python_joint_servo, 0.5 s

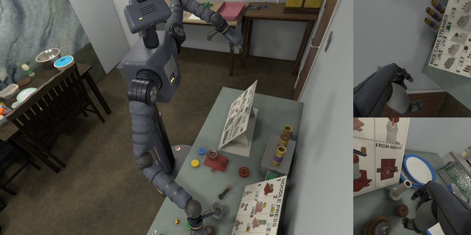R joints -4 31 18 73 2 -55 54, 395 -627 868, 0 0 -100, 39 -92 0, 30, tips 15 16 124, 15 78 125, 6 43 74, -10 41 66, -21 40 59. L joints 47 110 -51 138 68 -42 7, 399 399 1241, 22 36 -91, -85 53 0, 32, tips 15 -15 124, 15 -79 126, 6 -43 74, -10 -41 66, -22 -39 59. Torso joints 908. Base. Camera 489 -782 1963, -31 60 -74, 94 29 -15
right.servo_j([-0.075, 0.547, 0.319, 1.278, 0.035, -0.968, 0.946])
right.gripper.move(0.030)
right.move_thumb(0.015, 0.016, 0.124)
right.move_index(0.015, 0.078, 0.125)
right.move_middle(0.006, 0.043, 0.074)
right.move_ring(-0.010, 0.041, 0.066)
right.move_little(-0.021, 0.040, 0.059)
left.servo_j([0.818, 1.925, -0.895, 2.409, 1.180, -0.740, 0.129])
left.gripper.move(0.032)
left.move_thumb(0.015, -0.015, 0.124)
left.move_index(0.015, -0.079, 0.126)
left.move_middle(0.006, -0.043, 0.074)
left.move_ring(-0.010, -0.041, 0.066)
left.move_little(-0.022, -0.039, 0.059)
torso.move(0.908)
base.move(0.000, 0.000, 0.000)

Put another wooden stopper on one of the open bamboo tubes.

right.servo_j([-0.033, 0.523, 0.296, 1.154, -0.006, -0.872, 0.960])
right.gripper.move(0.022)
right.move_thumb(0.015, 0.021, 0.124)
right.move_index(0.015, 0.073, 0.125)
right.move_middle(0.006, 0.044, 0.075)
right.move_ring(-0.010, 0.041, 0.065)
left.gripper.move(0.031)
left.move_thumb(0.016, -0.015, 0.124)
left.move_middle(0.006, -0.043, 0.073)
left.move_little(-0.022, -0.039, 0.060)
